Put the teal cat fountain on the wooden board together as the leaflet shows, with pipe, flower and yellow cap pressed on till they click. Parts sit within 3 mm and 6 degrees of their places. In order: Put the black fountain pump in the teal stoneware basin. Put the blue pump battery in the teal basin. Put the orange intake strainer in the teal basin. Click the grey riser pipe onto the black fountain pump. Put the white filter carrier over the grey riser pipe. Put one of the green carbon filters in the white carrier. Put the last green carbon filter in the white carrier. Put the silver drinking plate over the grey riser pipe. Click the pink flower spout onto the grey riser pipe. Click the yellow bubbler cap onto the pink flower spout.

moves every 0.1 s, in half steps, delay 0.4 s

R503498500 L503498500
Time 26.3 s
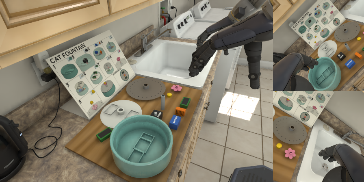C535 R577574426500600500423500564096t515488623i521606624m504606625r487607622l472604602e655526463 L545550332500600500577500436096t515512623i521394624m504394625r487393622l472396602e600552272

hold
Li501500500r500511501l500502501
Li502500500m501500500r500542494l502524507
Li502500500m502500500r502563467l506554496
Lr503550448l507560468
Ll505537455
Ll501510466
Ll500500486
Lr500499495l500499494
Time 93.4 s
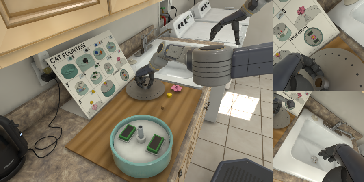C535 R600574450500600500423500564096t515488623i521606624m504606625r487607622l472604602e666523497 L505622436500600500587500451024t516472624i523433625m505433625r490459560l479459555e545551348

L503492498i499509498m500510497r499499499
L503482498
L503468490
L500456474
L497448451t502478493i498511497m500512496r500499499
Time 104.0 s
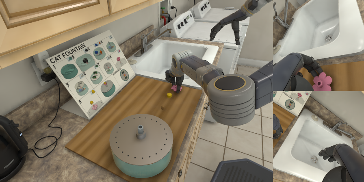C535 R600574450500600500423500564096t515488623i521606624m504606625r487607622l472604602e666523497 L544624430500600502501502400046t515484624i524423625m506423625r490460566l479461560e550562327

L502484499m500504500r500500497l501500498
L497474487r500500497l501499498
L485468468
L473464447r500499497l500500498e514484456
L464460426500498500500e521482443
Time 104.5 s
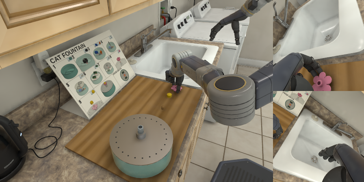C535 R600574450500600500423500564096t515488623i521606624m504606625r487607622l472604602e666523497 L544623430500600502502502400045t515482624i524423625m506422625r490460563l479460557e550562326

L458458416l500499498e527486438
L456460412e531492440
L454462414r499499499l500499499e532494447
L454462414e531492452
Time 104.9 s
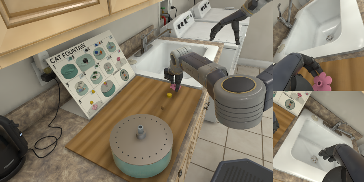C535 R600574450500600500423500564096t515488623i521606624m504606625r487607622l472604602e666523497 L540617424500600502502502400045t515483624i524423626m506423625r490459560l479460554e552559320

L454462414500498500500e529490459
L454464414e525492467
L456464412e522488473
L456464412
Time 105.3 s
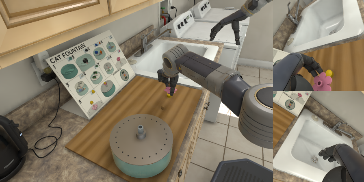C535 R600574450500600500423500564096t515488623i521606624m504606625r487607622l472604602e666523497 L530608405500600502503502400045t515483624i524423626m506423625r490459558l479459552e559557306

L456466412
L456468412497498500500e510484487
L454466414e507482492
L453466412e500480497
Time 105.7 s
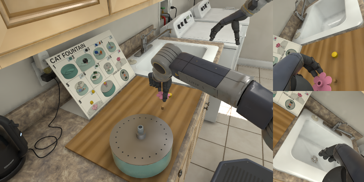C535 R600574450500600500423500564096t515488623i521606624m504606625r487607622l472604602e666523497 L520600385500600503503503400045t515483624i524423626m506423625r490458557l478459552e566555298

L456470412500498500500e496482501
L458472416e495486504
L465478431e489480509
L476490450
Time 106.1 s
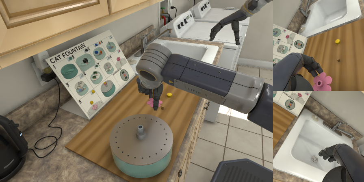C535 R600574450500600500423500564096t515488623i521606624m504606625r487607622l472604602e666523497 L509593366500600502504502400045t515483624i524423626m506423625r490458557l478459552e569552294

L488496472
L497496490
hold
hold
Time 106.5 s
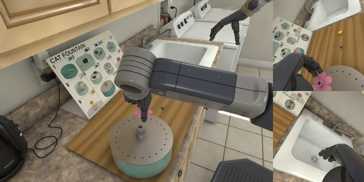C535 R600574450500600500423500564096t515488623i521606624m504606625r487607622l472604602e666523497 L499588347500600503505503400045t515483624i524423626m506423625r490458557l478459552e568549294

hold
L503514500499496498500
L502530503499494496500
L504532502
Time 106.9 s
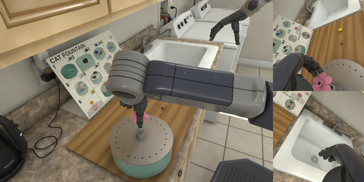C535 R600574450500600500423500564096t515488623i521606624m504606625r487607622l472604602e666523497 L497587344500600502505502400045t515483624i524423626m506423625r490458557l478459552e567548295

L503524500
L503516500
L503510500
L503508500
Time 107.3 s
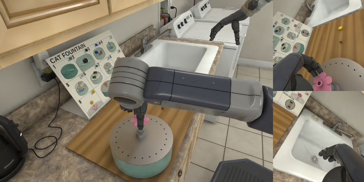C535 R600574450500600500423500564096t515488623i521606624m504606625r487607622l472604602e666523497 L497592344502600502508502400045t515483624i524423626m506423625r490458557l478459552e567550295

L503508500
L503508500
L503508500
hold
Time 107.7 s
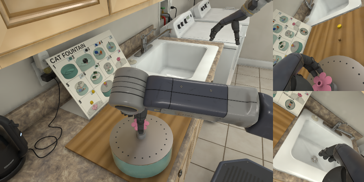C535 R600574450500600500423500564096t515488623i521606624m504606625r487607622l472604602e666523497 L497595344502600502508502400045t515483624i524423626m506423625r490458557l478459552e568552295

hold
hold
hold
Lt500495500i499503500m500502500
